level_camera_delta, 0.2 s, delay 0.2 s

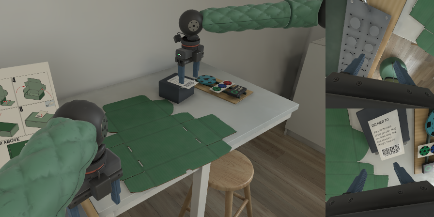R 100 436 945, 0 100 0, 71 0 70, 72. L -134 458 351, 1 100 0, 71 0 70, 78. Base. Camera 567, 0 52 85, 100 0 0

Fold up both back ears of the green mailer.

R505503488500506500428 L474513600500508500424 B500500501
